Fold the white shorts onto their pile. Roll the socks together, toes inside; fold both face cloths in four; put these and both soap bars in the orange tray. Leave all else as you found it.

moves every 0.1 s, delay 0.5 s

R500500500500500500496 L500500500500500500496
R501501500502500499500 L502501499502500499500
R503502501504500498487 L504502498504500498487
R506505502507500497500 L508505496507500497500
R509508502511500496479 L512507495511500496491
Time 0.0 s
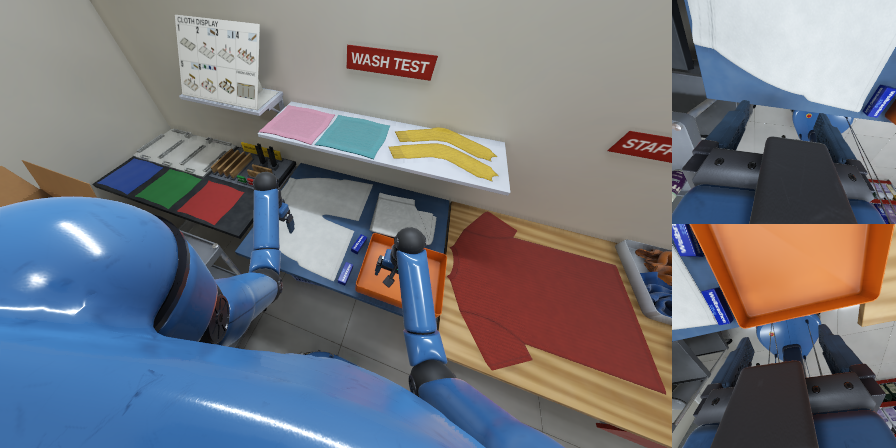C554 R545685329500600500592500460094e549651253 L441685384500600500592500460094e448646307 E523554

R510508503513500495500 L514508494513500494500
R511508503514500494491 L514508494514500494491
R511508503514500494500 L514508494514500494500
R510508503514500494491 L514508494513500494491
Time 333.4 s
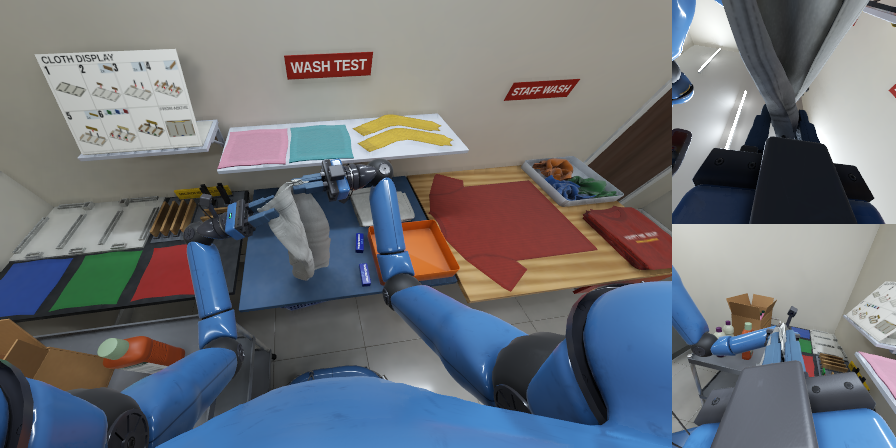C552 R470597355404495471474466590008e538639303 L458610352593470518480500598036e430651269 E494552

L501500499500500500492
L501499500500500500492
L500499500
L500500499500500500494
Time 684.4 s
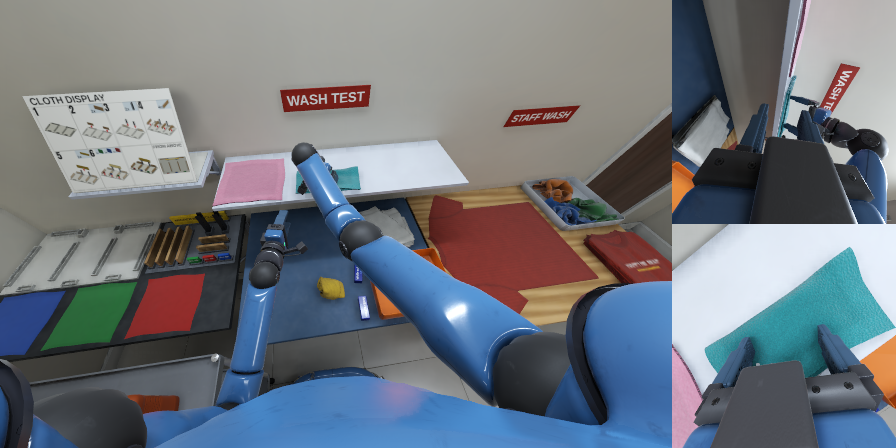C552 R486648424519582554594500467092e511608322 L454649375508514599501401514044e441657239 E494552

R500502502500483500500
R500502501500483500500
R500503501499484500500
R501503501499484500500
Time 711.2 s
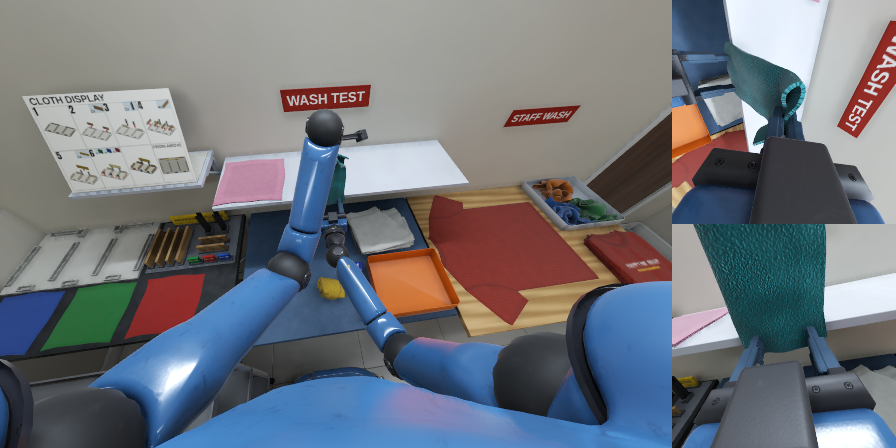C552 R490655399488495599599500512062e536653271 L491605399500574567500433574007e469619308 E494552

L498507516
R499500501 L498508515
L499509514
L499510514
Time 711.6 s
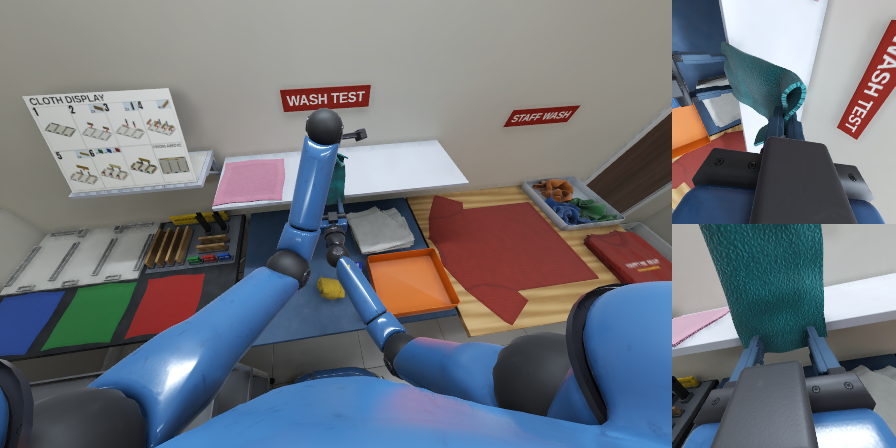C552 R490655399488495599599500512062e536653271 L491606402499574567500433574007e469618309 E494552

L498511514
L498512514
L498512513
L499513512
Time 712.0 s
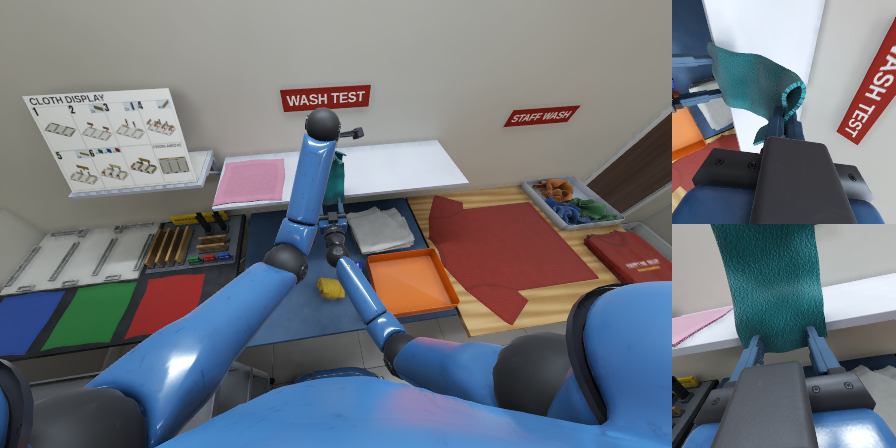C552 R490655399488495599599500512062e536653271 L490610409500574567500433574007e468615311 E494552

L499514511
L499514511
L499514512
L499515511
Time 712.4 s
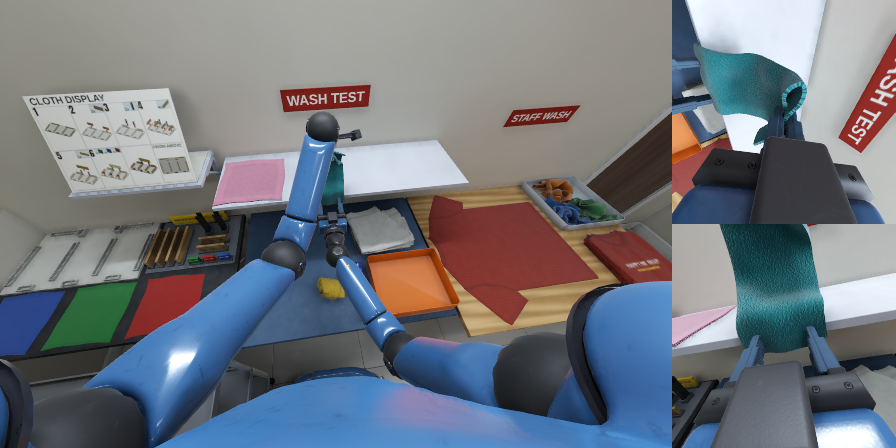C552 R490655399488495599599500512062e536653272 L489615415500574567500433574007e466614313 E494552

L499515510
L499515506
L499516502
L500517496
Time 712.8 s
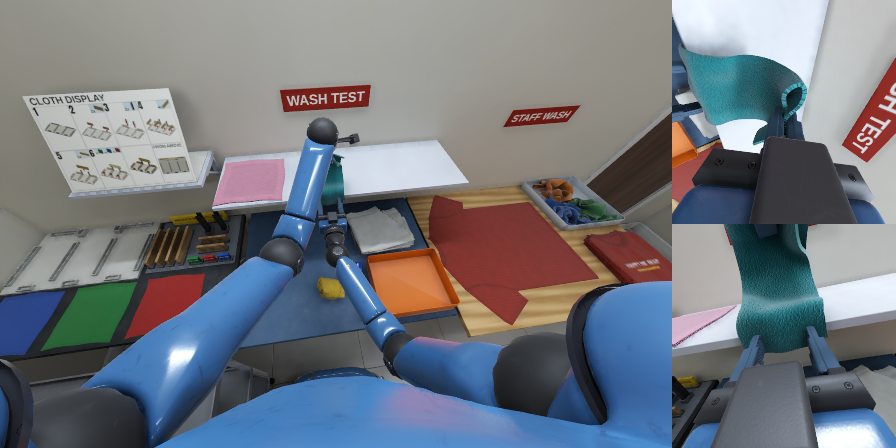C552 R490655399488495599599500512062e536653272 L489621421500574567500433574007e466613314 E494552

L501516492
L501513489
L501510488501500500500
L501508486
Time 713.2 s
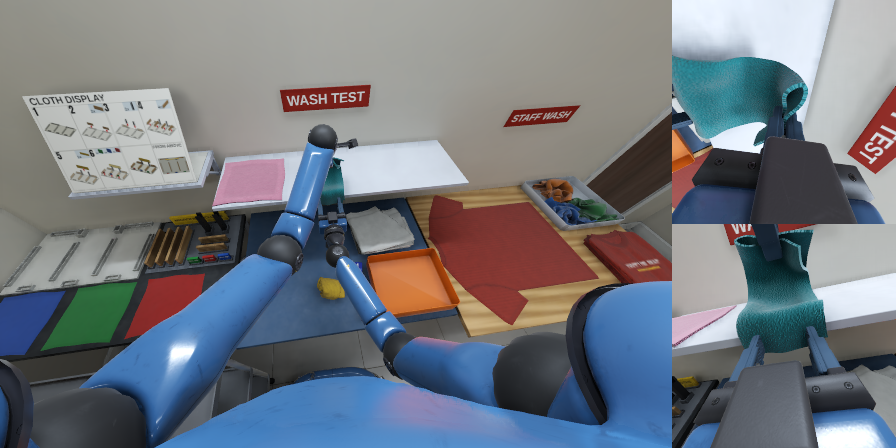C552 R490655399488495599599500512062e536653271 L488628425500574567500433574007e465612314 E494552

L501506485
L501503487500500500500
L501501491
L501500495
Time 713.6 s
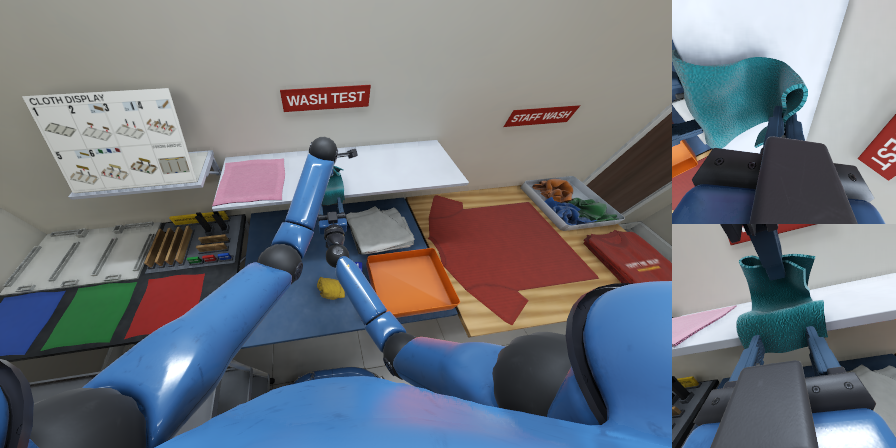C552 R490655399488495599599500512062e536653272 L489635422500574567500433574007e464617311 E494552

hold
hold
R500499501
hold
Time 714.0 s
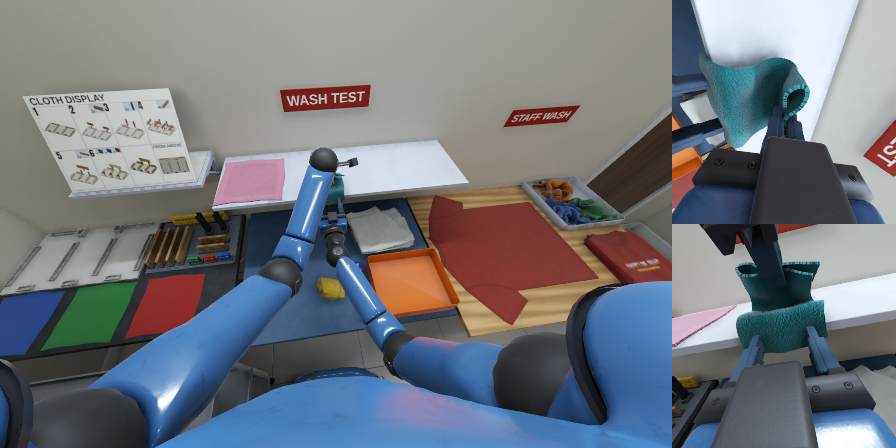C552 R490655399488495599599500512062e536653272 L489637416500573568500432573007e464624306 E494552

hold
R500500501 L500501498
L500503495501499500500
L501504492
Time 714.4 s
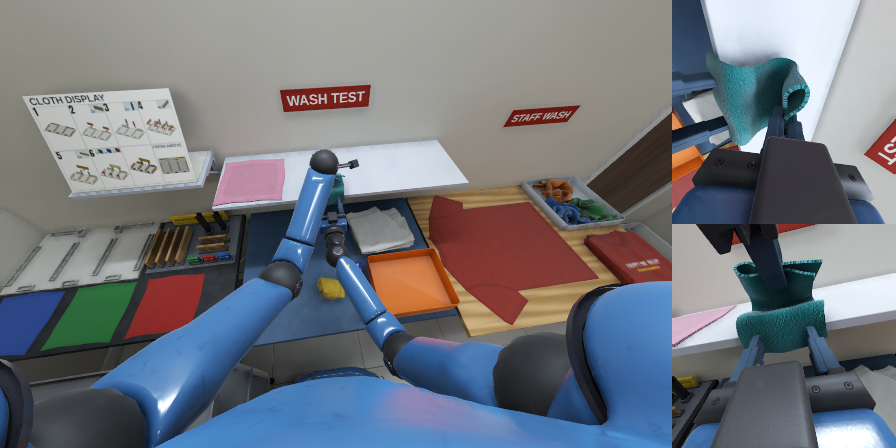C552 R490655399488495599599500512062e536653272 L489637414500573568500432573007e464625305 E494552

L501504490501500500500
L501504488501500500500
L501506488501500500500
R500500500 L501505489501500500500
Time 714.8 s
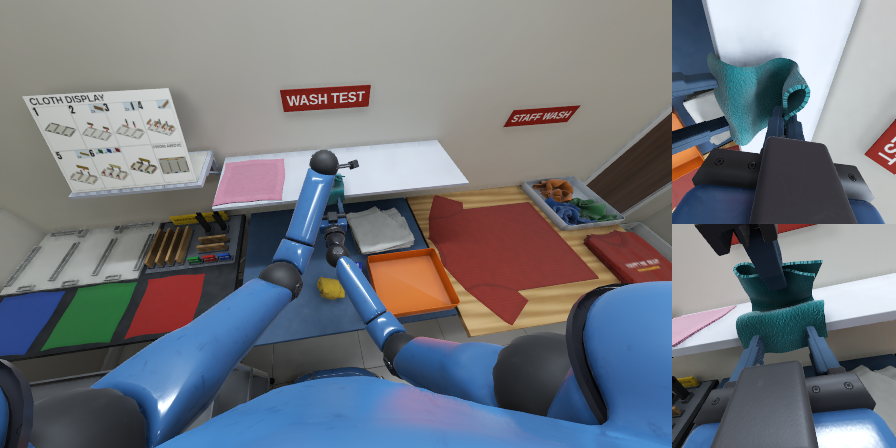C552 R490655400488495599599500512062e536653272 L489638414500573568500432573007e464625305 E494552

R500500498 L501504491502500500500
R501501492 L501504494502500500500
R502503487 L501503496502500500500
R502504485 L500502497502500500500
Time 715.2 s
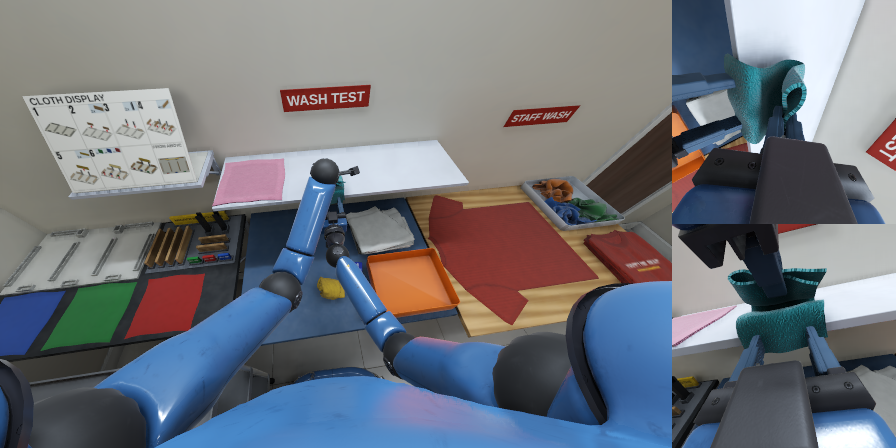C552 R490655400488495599599500513062e536653272 L490639409500571570500430571007e464629300 E494552

R503505486501499500500 L500501498502500500500
R504506487 L500500498
R504506489500499500500 L500500498502499500500
R505506490499498500500 L500500499503499500500
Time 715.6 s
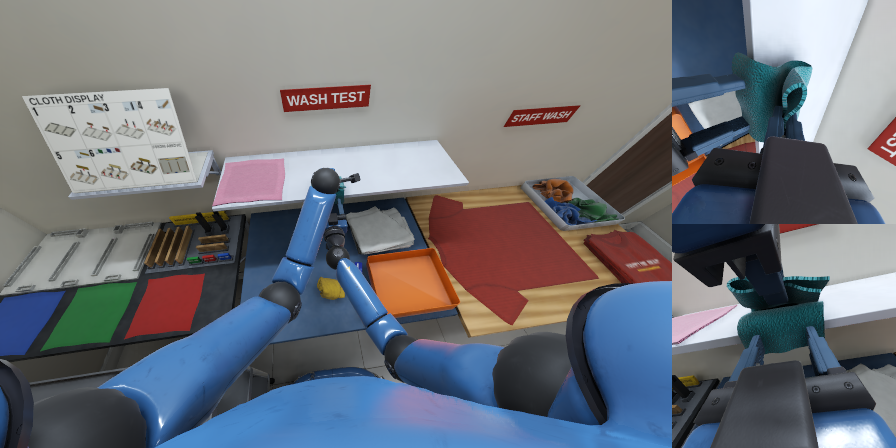C552 R491655397488495599599500512062e537654270 L490642405500569572500428569007e463634296 E494552

R506506491499497500500 L500501500503500501500
R507507492500497500500 L501500499503501500500
R509506494500496500500 L501500498503500500500
R510506494500496500500 L500500499503500500500
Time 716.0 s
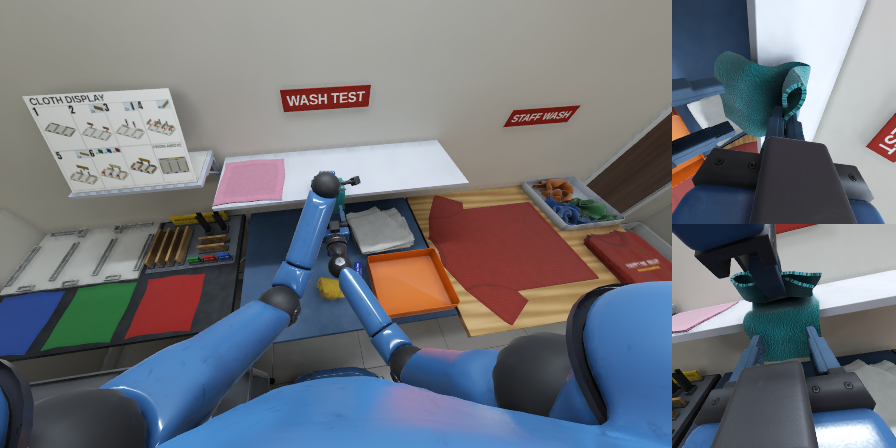C552 R492658391486494599599500514062e540655265 L490642405500568574499426568007e463635294 E494552

R510505495500497500500 L500500500503500500500
R508505497499498499500
R506504498 L500500500501500500500
R503502499500499500500 L500500500501500500500
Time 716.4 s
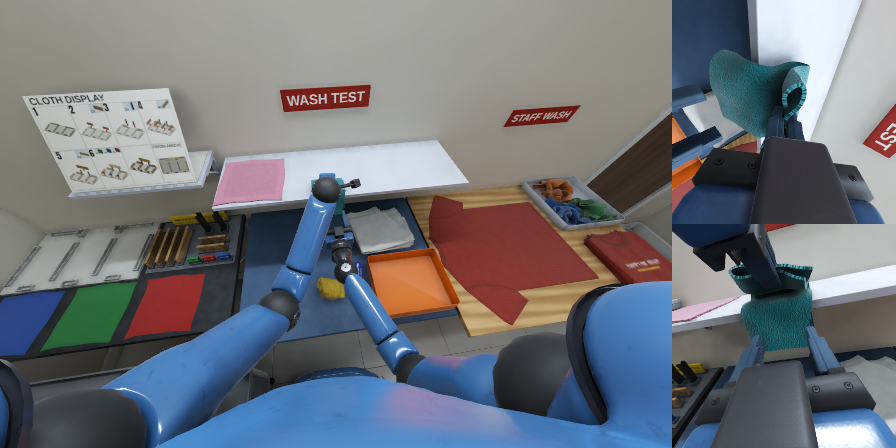C552 R495661387482495598598500518062e543656260 L490642404499564577500423564007e462637292 E494552

hold
R500500500
hold
hold
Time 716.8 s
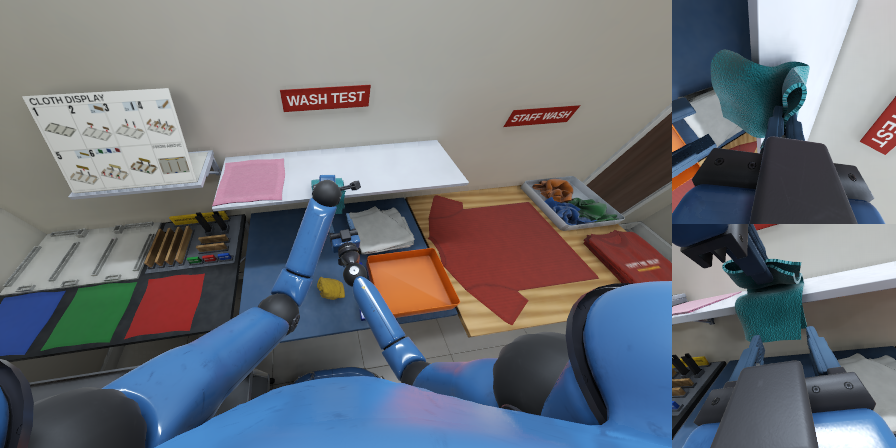C552 R499663386478496597598500522062e545656257 L490643404499562579500421562007e462638290 E494552

hold
hold
hold
hold
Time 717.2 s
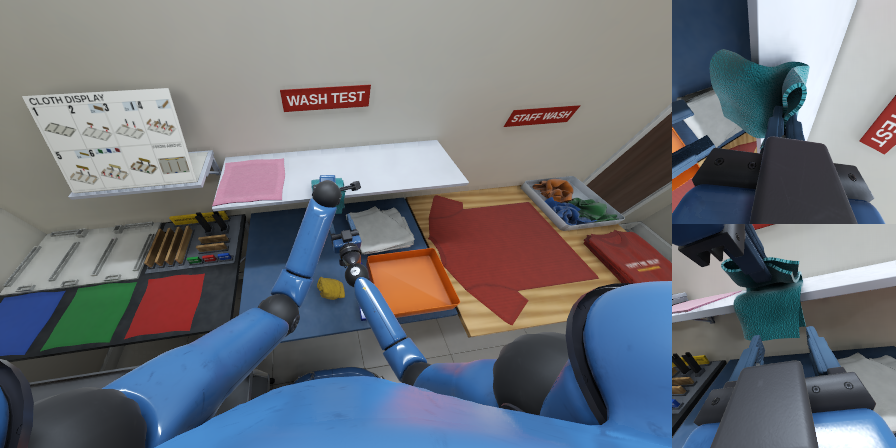C552 R499664385477496597597500523062e545656256 L490643404499561579500421561007e462638290 E494552

hold
hold
hold
hold
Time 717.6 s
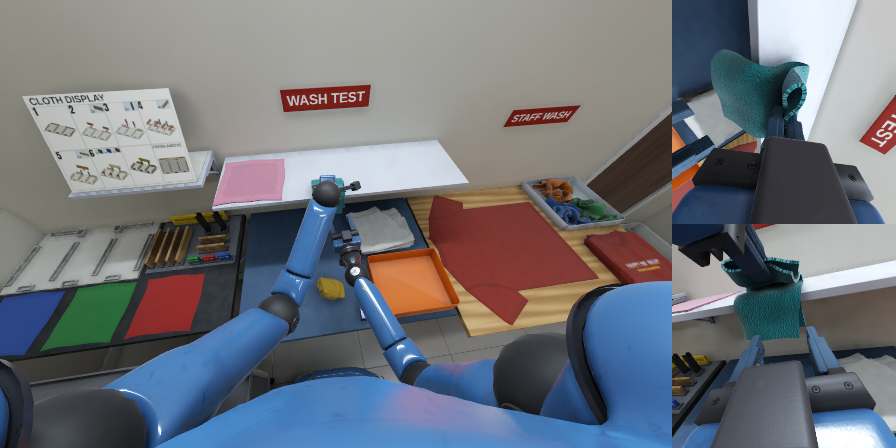C552 R499664385477496597597500523062e545656256 L490643404499561579500421561007e462638290 E494552

hold
L500496500499500500500
L500492501498500500500
L500488503497500500500
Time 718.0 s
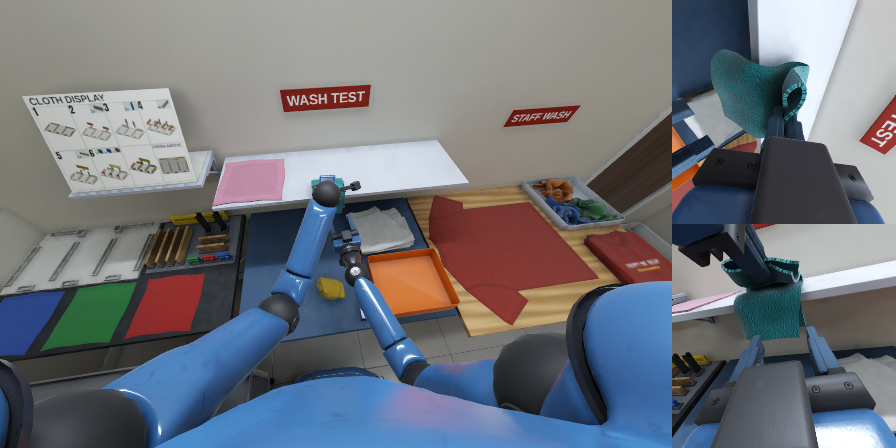C552 R499664385477496597597500523062e545656256 L490643404499561579500421561007e462638290 E494552

L499486505496500500500
L499484507495500500500
L499484508495501500500
L499485509496501500500
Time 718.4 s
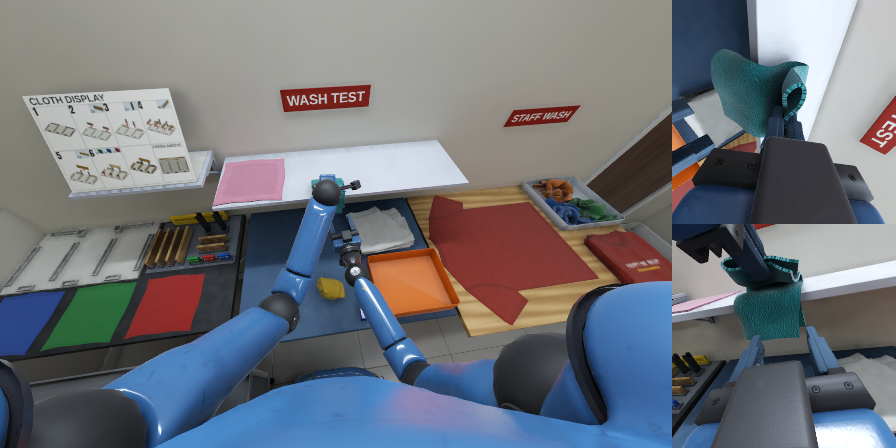C552 R499664385477496597597500523062e545656256 L490642404499562578500422562007e462638291 E494552

L499485510496500499500
L499485511
L499485513497500500500
L498487514
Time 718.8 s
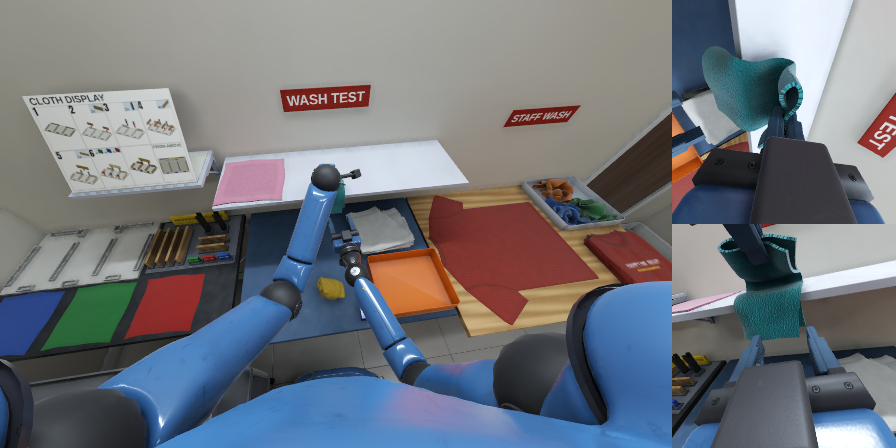C552 R499664385477496597597500523062e545656256 L490635407499567574500426567007e464633296 E494552

L498488515497500500500
L498490515
L498491516498500500500
L499493517
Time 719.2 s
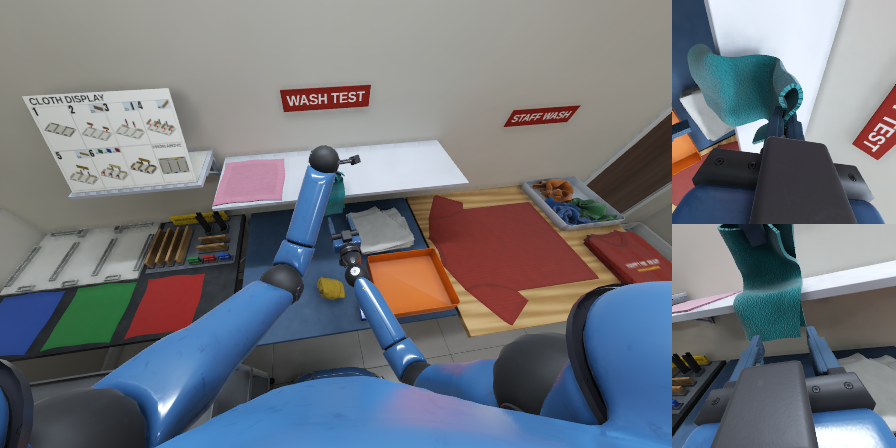C552 R499664385477496597597500523062e545656256 L490629412500571570500430571007e465626303 E494552

L499493517
L498495518
L498496519
L498498519501500500500
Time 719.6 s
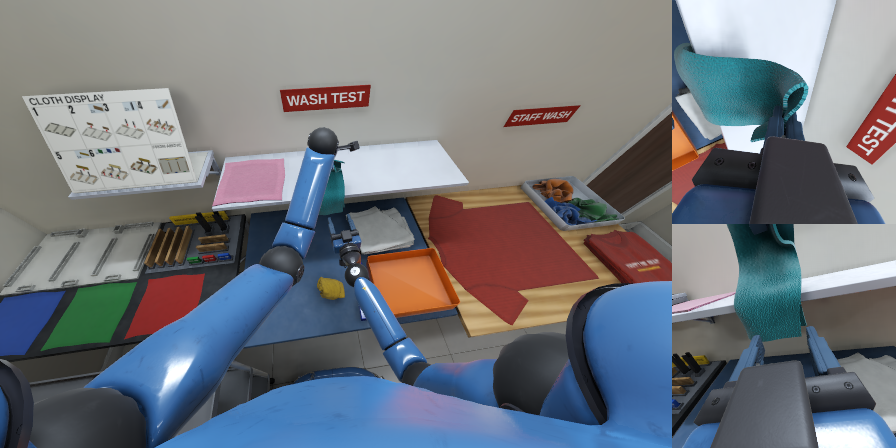C552 R499664385477496597597500523062e545656256 L489624419500574568500432574007e465617310 E494552

L498500518
L498502516502500500500
L499503515502500500500
L499504512
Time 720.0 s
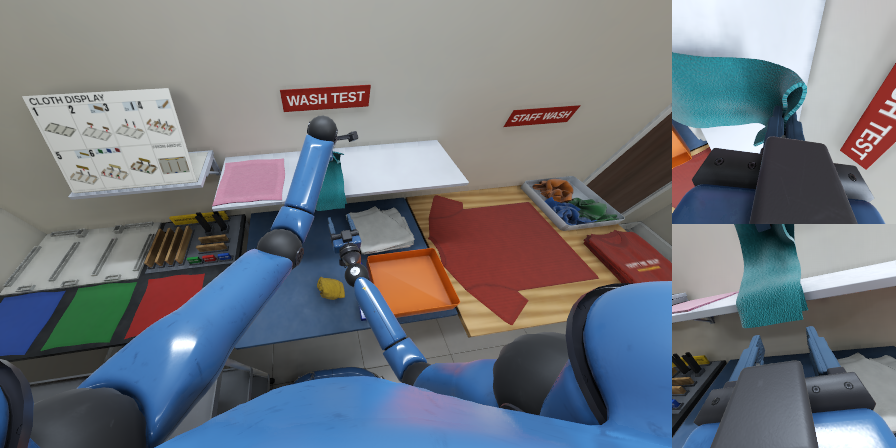C552 R499664385477496597597500523062e545656256 L488622427500574567500433574007e465608316 E494552

L499503508501500500500
L499502504
hold
hold
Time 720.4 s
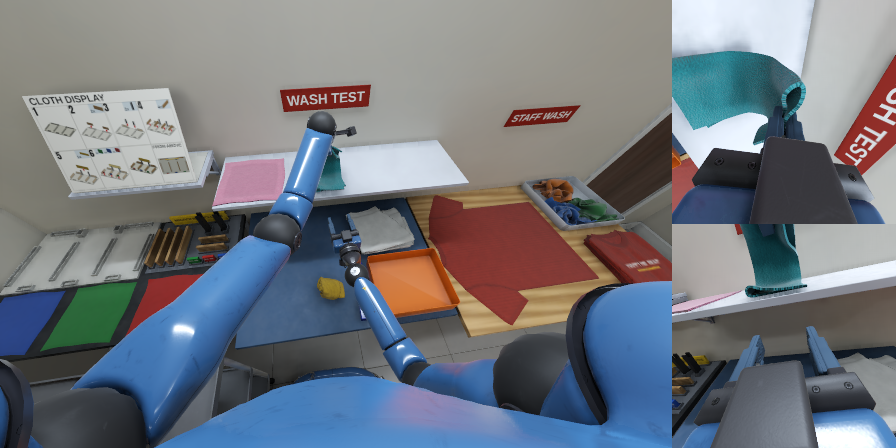C552 R499664385477496597597500523062e545656256 L487622435500573569500431573007e465600320 E494552

L500500499
hold
hold
hold
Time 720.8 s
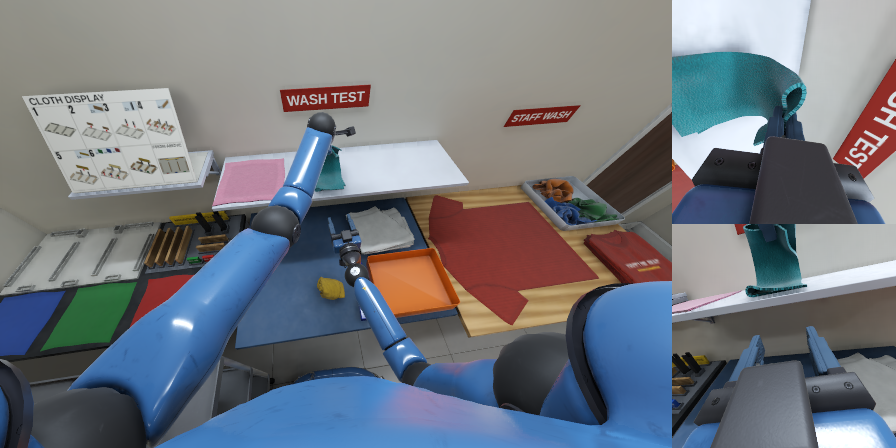C552 R499664385477496597597500523062e545656256 L487624438500572569500431572007e465596322 E494552

L500502499
L500504499
L500505499
L500505499501500500500
L500505499
L501505498
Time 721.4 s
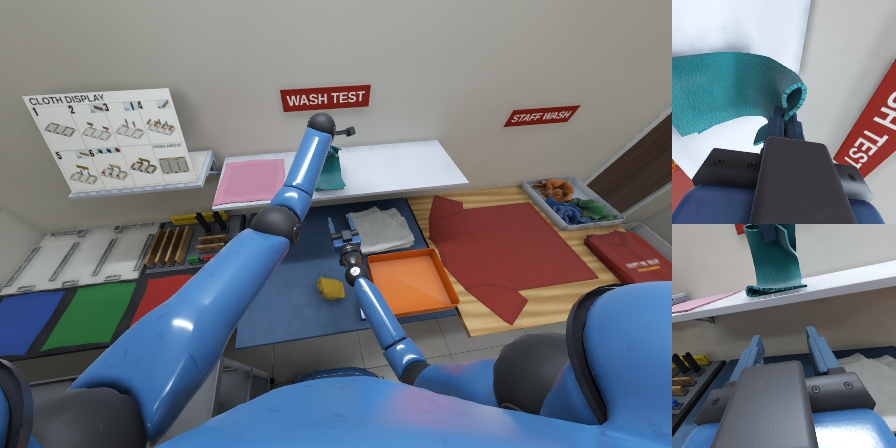C552 R499664385477496597597500523062e545656256 L487624438500572569500431572007e465596322 E494552

L501505498
L500505498
L500504498
L500504498
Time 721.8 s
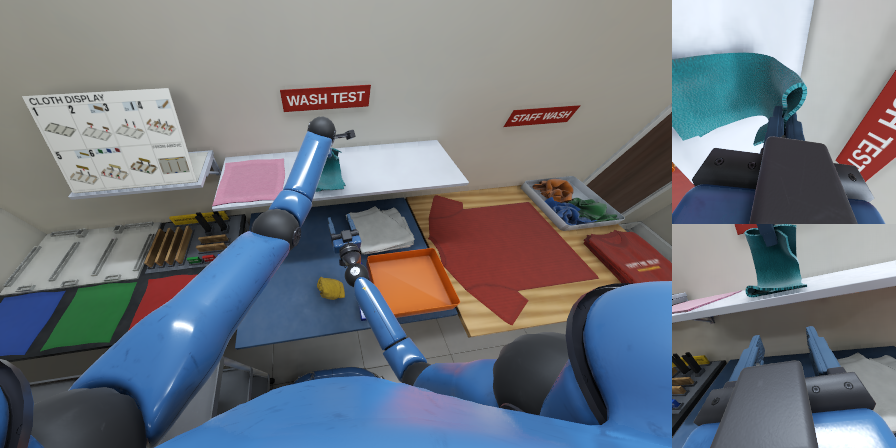C552 R499664385477496597597500523062e545656256 L487626438500571570500430571007e465598321 E494552

L500505497501500500500
L501505497
L501505497
L501504497
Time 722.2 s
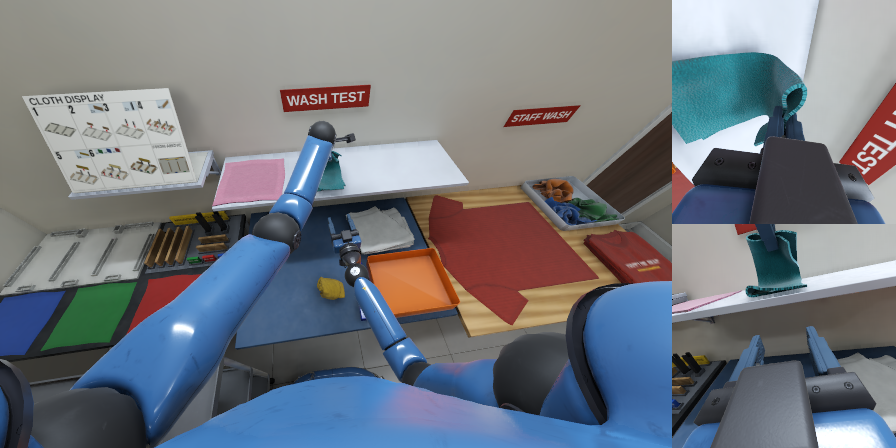C552 R499664385477496597597500523062e545656256 L487629437500571570500430571007e465600321 E494552

L501504497501500500500
L500503497
L500504496
L501504496501500500500
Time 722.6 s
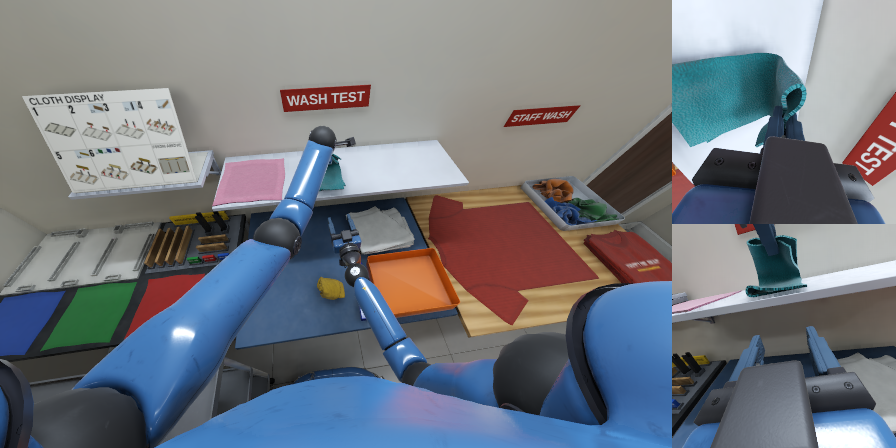C552 R499664385477496597597500523062e545656256 L488631436500570571500429570007e465603319 E494552

L501503496
L501502495
L501503495501500500500
L501504495
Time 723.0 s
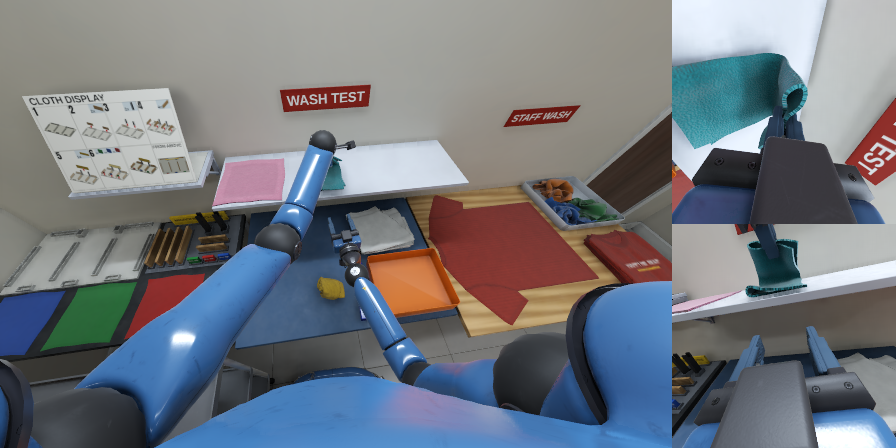C552 R499664385477496597597500523062e545656256 L488633435500570572500428570007e465606318 E494552

L501502496
L500502495501500500500
L500503495
L501503495501500500500
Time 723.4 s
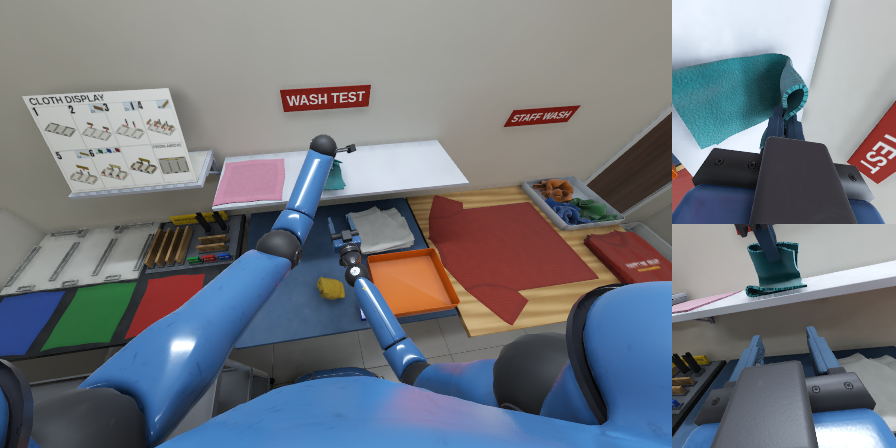C552 R499664385477496597597500523062e545656256 L488634433500569572500428569007e465609316 E494552

L501502495
L501502495501500500500
L501501496
L501502495501500500500
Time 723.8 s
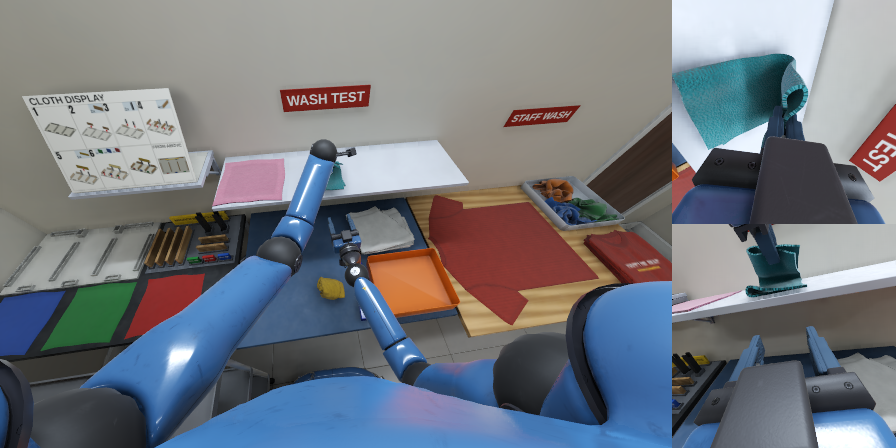C552 R499664385477496597597500523062e545656256 L488636431500568573500427568007e465613314 E494552

L501501495
L502501495501500500500
L502501495502500500500
L502502495
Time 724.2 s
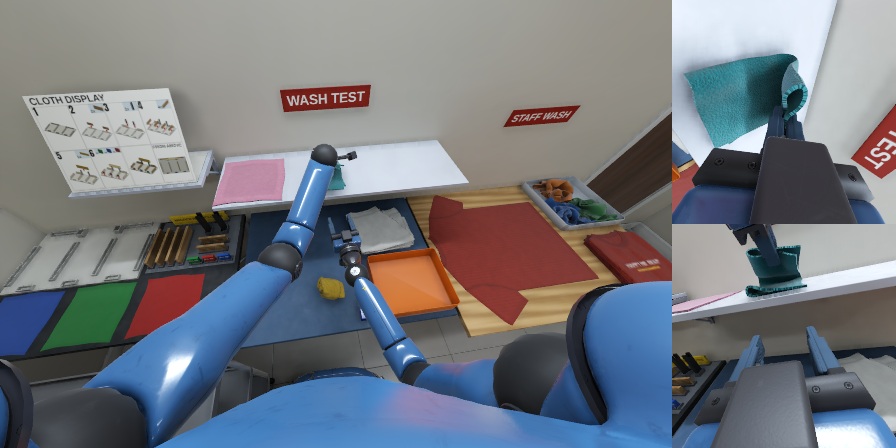C552 R499664385477496597597500523062e545656256 L489637429500567574500426567007e464616312 E494552

L502501495501500500500
L503501495501500500500
L503501495502500500500
L502500495
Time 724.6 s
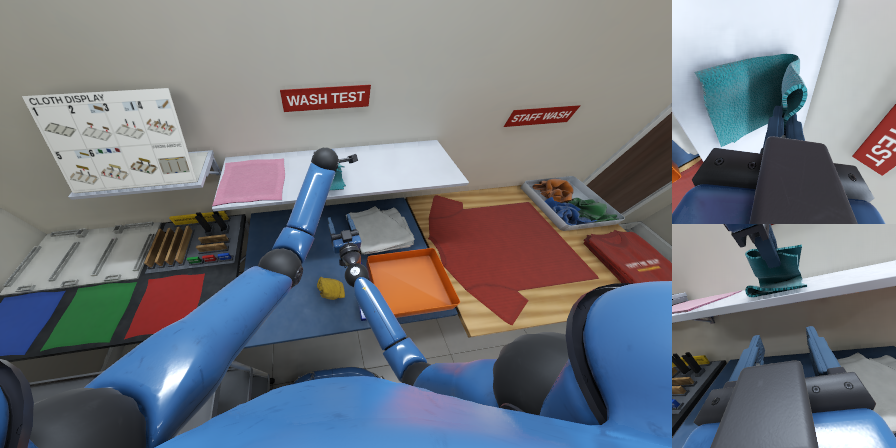C552 R499664385477496597597500523062e545656256 L489638427500566575500425566007e465619310 E494552

L502501495501500500500
L502501495501500500500
L502501495502500500500
L501501495
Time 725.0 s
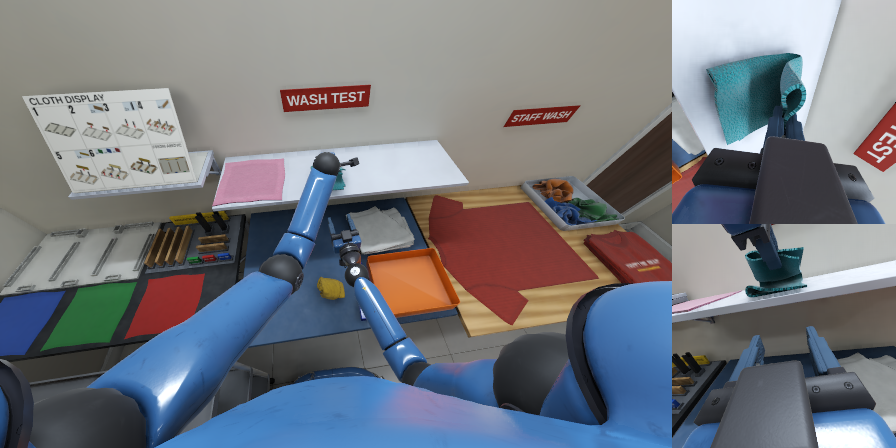C552 R499664385477496597597500523062e545656256 L490638425500564576500424564007e465621307 E494552

L501501495501500500500
L501501495501500500500
L502501495502500500500
L502501495502500500500
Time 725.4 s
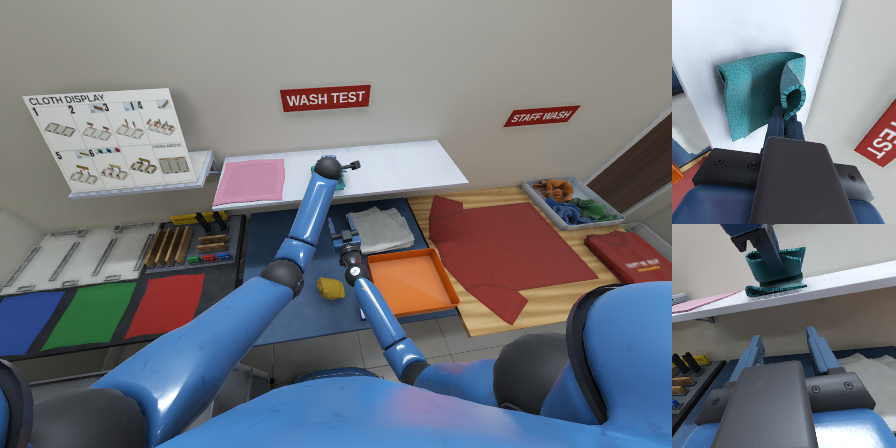C552 R499664385477496597597500523062e545656256 L491639423500563578500422563007e465624305 E494552

L501501495502500500500
L500501495502500500500
L500501495502500500500
L500501495502500500500
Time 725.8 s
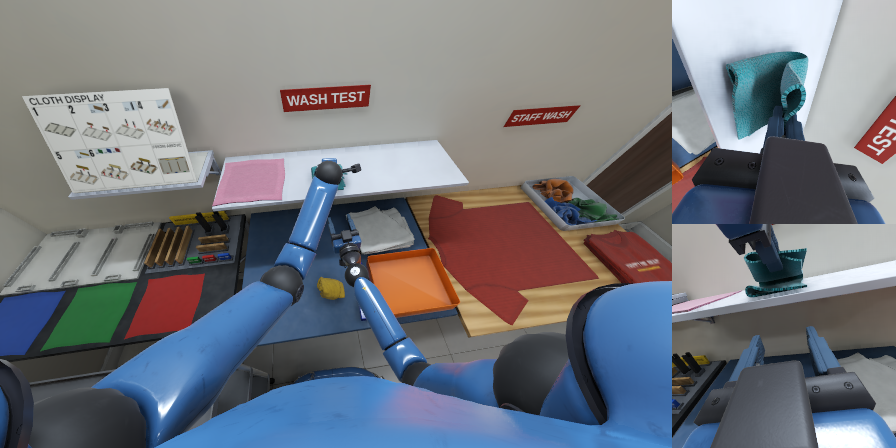C552 R499664385477496597597500523062e545656256 L492639420500562579500421562007e465626303 E494552

L500502495502500500500
L500502496503500500500
L500503496503500500500
L499504497503500500500
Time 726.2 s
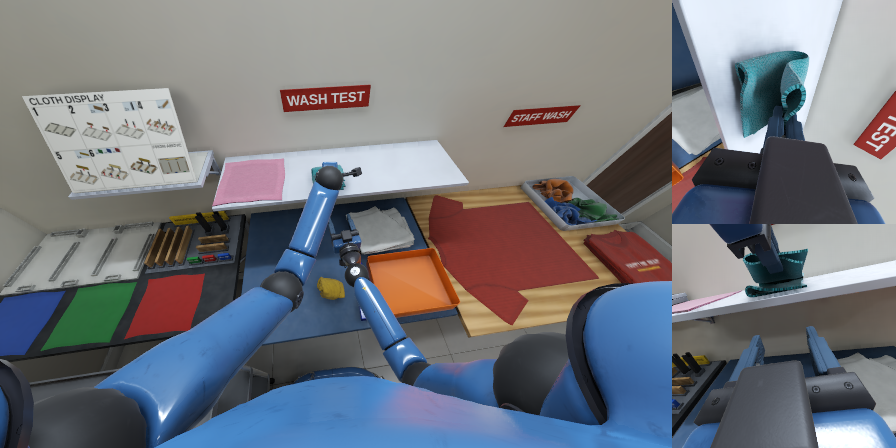C552 R499664385477496597597500523062e545656256 L492640418500559580500420559007e464629300 E494552

L499503497503500500500
L499503498
L499504499502500500500
L499505499502500500500
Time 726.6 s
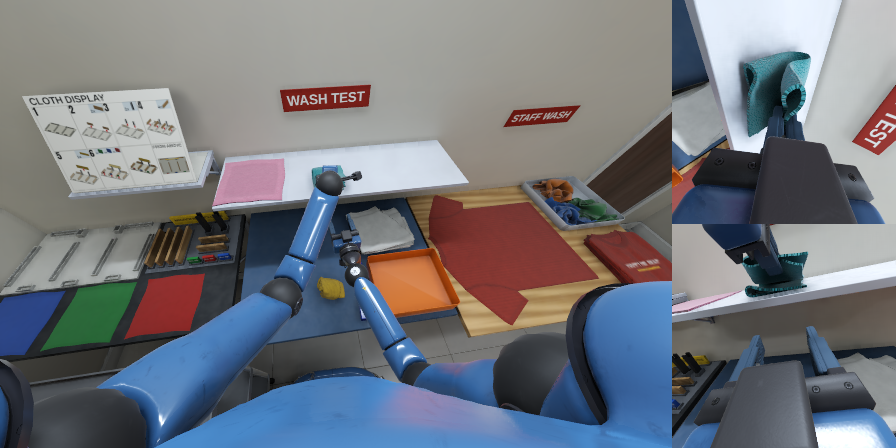C552 R499664385477496597597500523062e545656256 L492641416500557582500418557007e464632298 E494552

L499503499
hold
hold
hold
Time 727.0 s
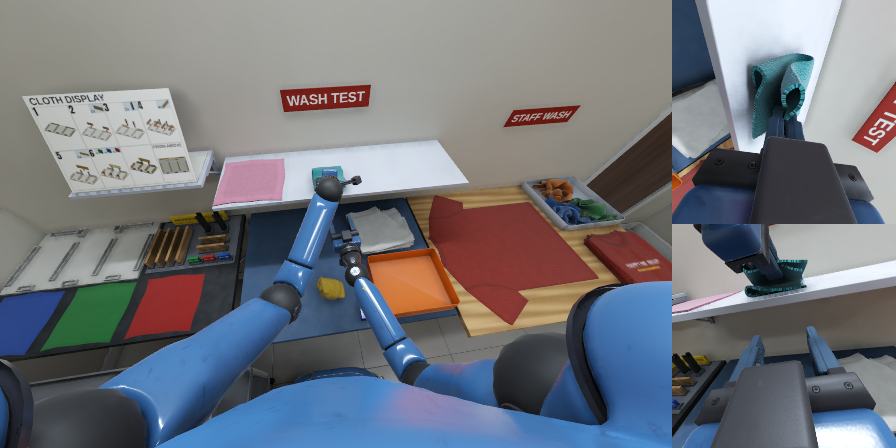C552 R499664385477496597597500523062e545656256 L492643415500554584500416554007e463634295 E494552

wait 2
L500501503503500500500
L500501506504500501510
L499499506505500501500
L499497504505500500518
L499497502505500500500
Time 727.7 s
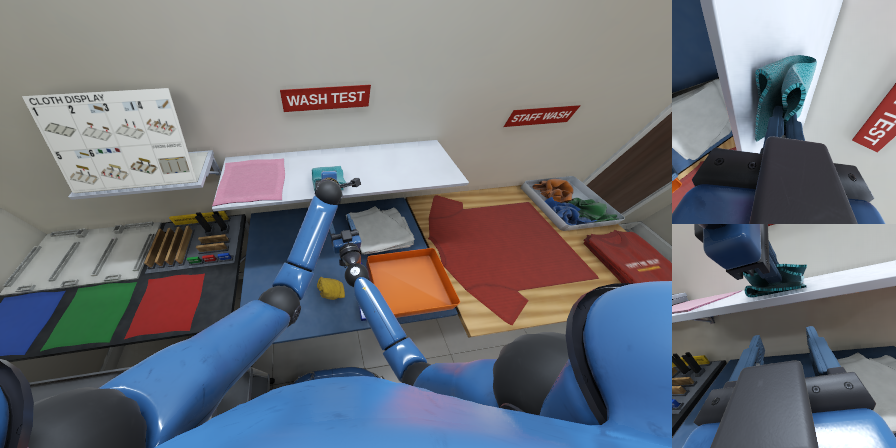C552 R499664385477496597597500523062e545656256 L491644415500553585500415553007e463635294 E494552

L500495501505500500500
L501497498505500500500
L501499494504500500500
L501499486504500500500
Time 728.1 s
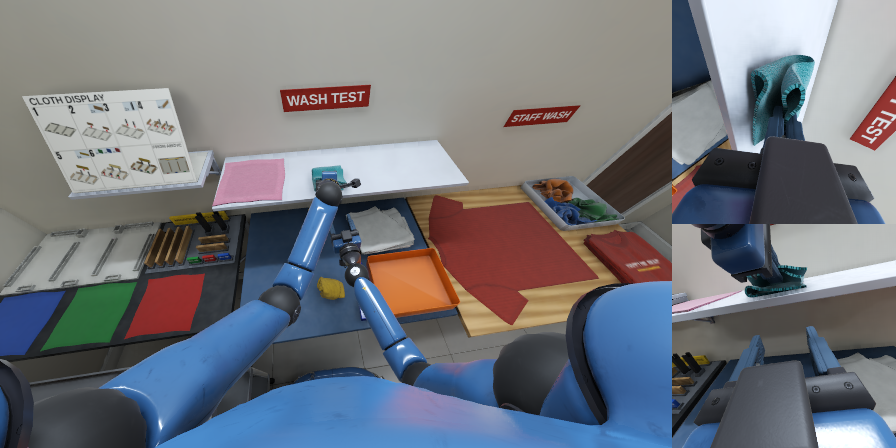C552 R499664385477496597597500523062e545656256 L491644417499549587500413549007e463635294 E494552

L502498478505500500503
L502497471
L499495469501500500505
R500499498500500498500 L494495475
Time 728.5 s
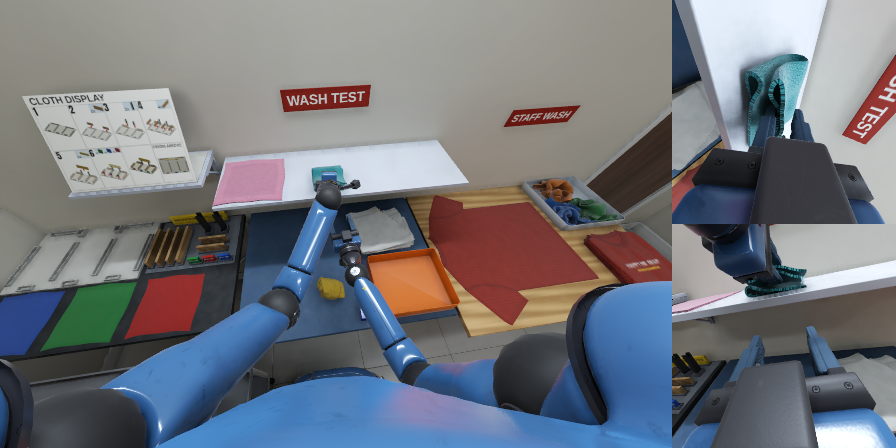C552 R499664385477496597597500523062e545656256 L491643418499542591500409542025e462637292 E494552

R499499497500500496500 L488495481500499500504
R499499496500499493500 L480495481
R499498496500499491500 L474494478500499500503
R497498495500499491500 L470494478
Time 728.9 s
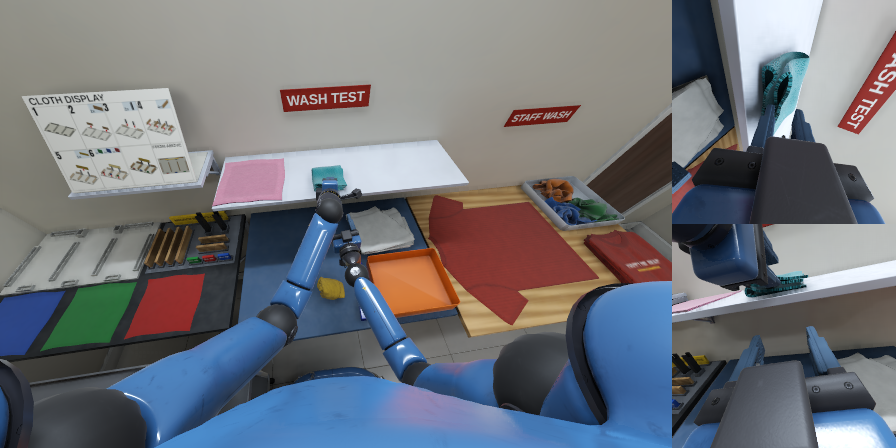C552 R499664385477496597597500523062e545656256 L492642408500537593500407537028e461643284 E494552

R496497495501498490500 L467495480500499500503
R495497497501498487500 L466498484500498500500
R495497499500498484500 L465500488500498500503
R493498499500498483500 L465501491
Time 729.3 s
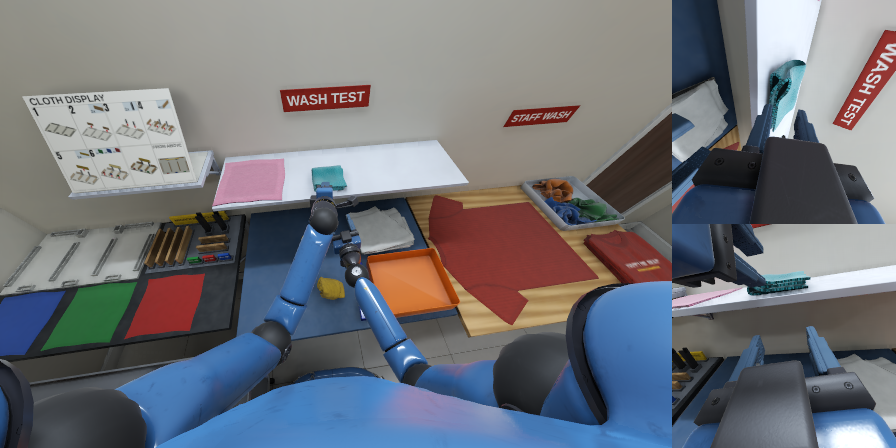C552 R499664385477497597597496523062e546656255 L488640400499537593500407537034e457648276 E494552

R491498499501498484500 L465502492501498500500
R490497498501498484500 L464503492
R488497498500497483500 L464503492500498500505
R487497498500497483500 L465503492500498501500
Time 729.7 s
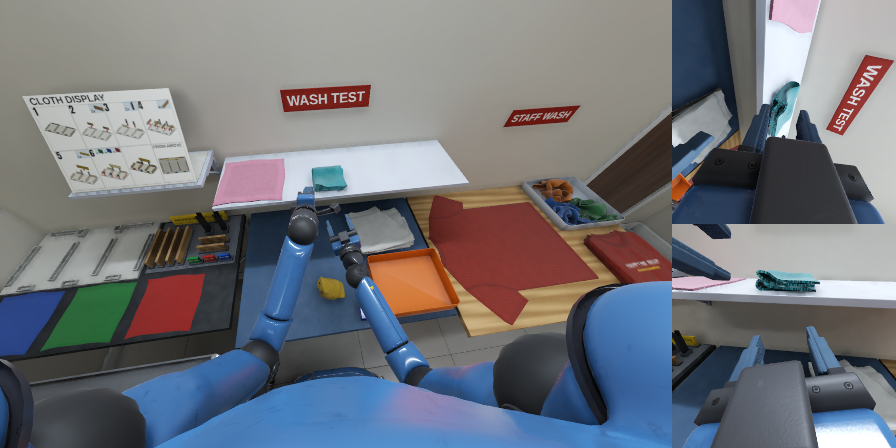C552 R498663383474501597594478526062e547657254 L472638390497537593499407537040e450652268 E494552

R486497498501498483500 L465504493501498501503
R486497498501498483500 L466504494501498500500
R485496498500498484500 L466504494500498500500
R483496498500498484500 L468504495500498500500
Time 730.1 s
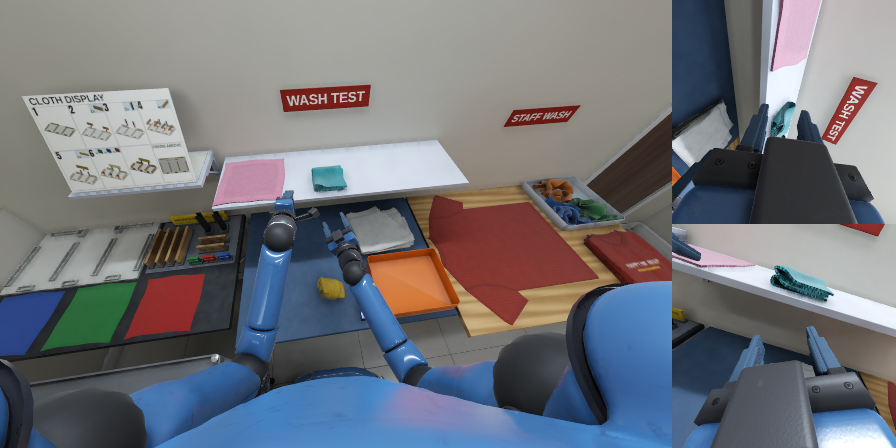C552 R494662382472508596585455528062e546656254 L456639386495536593498407536043e445654261 E494552

R481496498501497483500 L469504495501498500503
R479496499501497483500 L470505495
R476495499500498484500 L472505495
R473495499500498484500 L473504495500499500500
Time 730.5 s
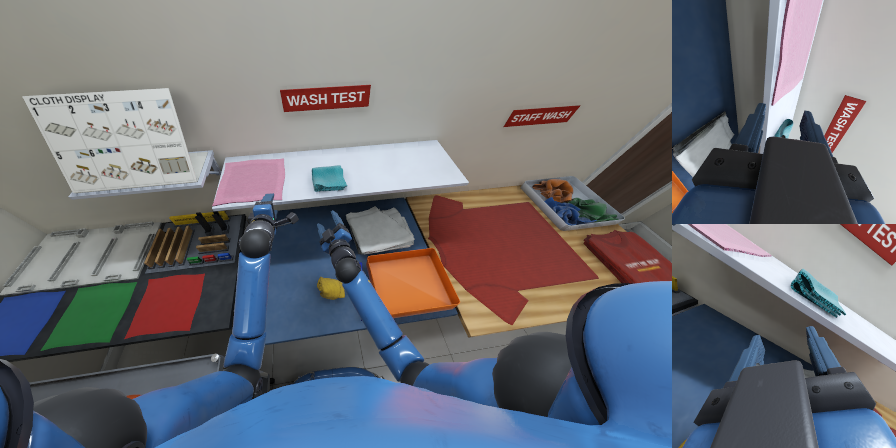C552 R488660381471515595569435531062e544656257 L440641383493536593498407536051e442655256 E494552

R471494501500498484500 L473505495500498500503
R468494501500498484500 L472506496
R467494501500498484500 L471506497501499500500
R467495502501497484500 L470507496
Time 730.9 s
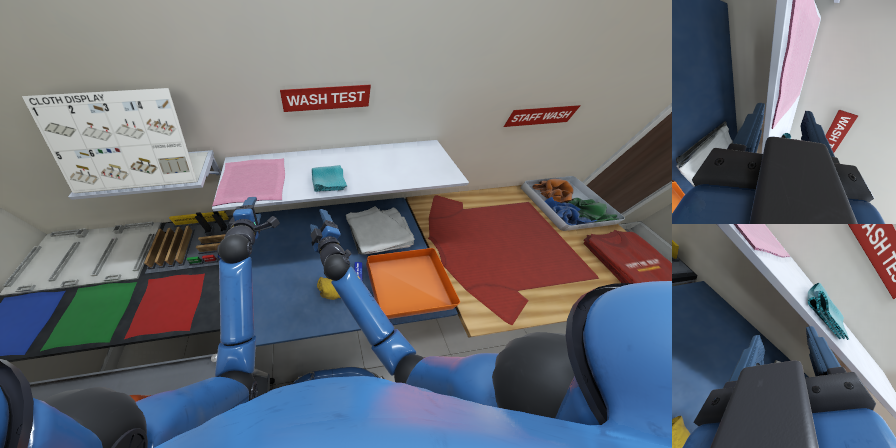C552 R479659381472521594549419533062e541656261 L426643381491535593497406535054e439656253 E494552

R467494503501497484500 L470509496500499500500
R469494506500498486500 L469509500500498500500
R471494509500499489500 L469510503500498500503
R476496510500499492500 L473509504
